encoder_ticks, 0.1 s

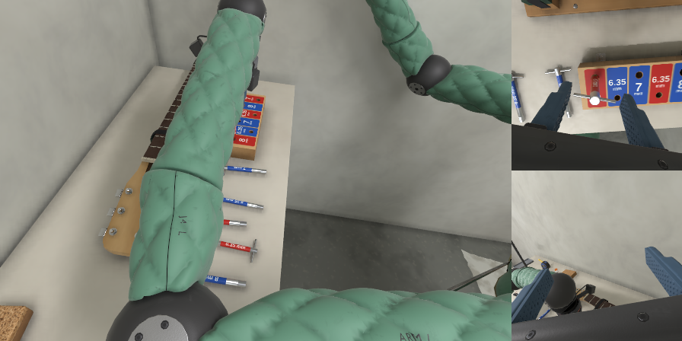R joints 76 2 -31 77 -85 62 -28, 879 210 460, 5 100 -7, 100 -6 -1, 110. L joints 85 57 -71 105 87 -104 -106, 769 359 125, 5 3 -100, 47 -88 0, 58. Torso joints 482. Camera 323 673 527, 50 -45 -74, -61 -79 8
2907,2074,1691,2929,1078,2752,1734,110,3014,2700,1237,3242,3037,868,844,58,482

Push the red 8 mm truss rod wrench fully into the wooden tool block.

2907,2074,1691,2929,1078,2752,1734,110,3009,2702,1236,3246,3034,872,845,58,482
